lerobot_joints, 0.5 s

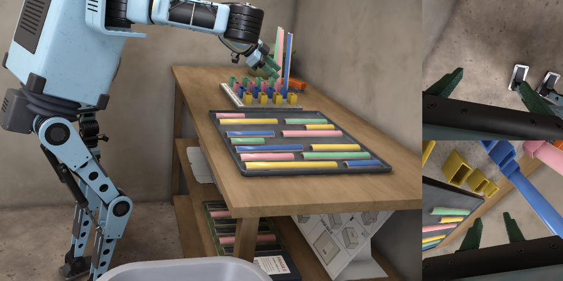R joints 106 54 -100 113 27 -84 -52, 587 -349 966, 69 -43 -59, 70 62 37, 41. L joints 40 28 -115 48 -161 17 -86, 143 321 378, 1 0 -100, 1 -100 0, 110. Torso joints 448. Base. Camera -475 -1332 1287, 58 72 -39, 80 -60 7
{"right_j1.pos": 105.9, "right_j2.pos": 54.0, "right_j3.pos": -99.8, "right_j4.pos": 112.6, "right_j5.pos": 26.9, "right_j6.pos": -84.3, "right_j7.pos": -52.4, "right_grip.pos": 37, "left_j1.pos": 39.9, "left_j2.pos": 27.9, "left_j3.pos": -114.8, "left_j4.pos": 48.2, "left_j5.pos": -161.3, "left_j6.pos": 16.6, "left_j7.pos": -85.6, "left_grip.pos": 100, "t1.pos": 447.8, "forward.pos": 0.0, "left.pos": 0.0, "turn_left.pos": 0.0}

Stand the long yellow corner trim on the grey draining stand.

{"right_j1.pos": 96.6, "right_j2.pos": 76.3, "right_j3.pos": -92.2, "right_j4.pos": 126.7, "right_j5.pos": 26.9, "right_j6.pos": -83.2, "right_j7.pos": -18.1, "right_grip.pos": 37, "left_j1.pos": 39.9, "left_j2.pos": 27.9, "left_j3.pos": -114.8, "left_j4.pos": 48.3, "left_j5.pos": -161.4, "left_j6.pos": 16.7, "left_j7.pos": -85.6, "left_grip.pos": 100, "t1.pos": 447.7, "forward.pos": 0.2, "left.pos": 0.2, "turn_left.pos": 0.0}
